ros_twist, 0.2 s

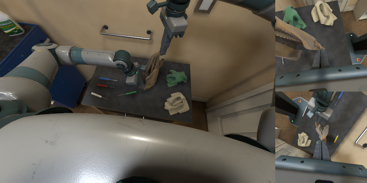R 503 -52 1110, -1 0 -100, 94 34 0, 2. L 427 22 870, 0 -42 -91, -100 2 -1, 2. Base. Camera 115 10 1471, 41 6 -91, 15 -99 0

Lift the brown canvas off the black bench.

right_twist: {linear: {x: 0.047, y: -0.025, z: 0.017}, angular: {x: 0.00, y: 0.00, z: 0.00}}
right_gripper: {position: 0.004}
left_twist: {linear: {x: 0.056, y: -0.020, z: 0.037}, angular: {x: 0.00, y: 0.00, z: 0.00}}
left_gripper: {position: 0.003}
cmd_vel: {linear: {x: 0.000, y: 0.000}, angular: {z: 0.00}}
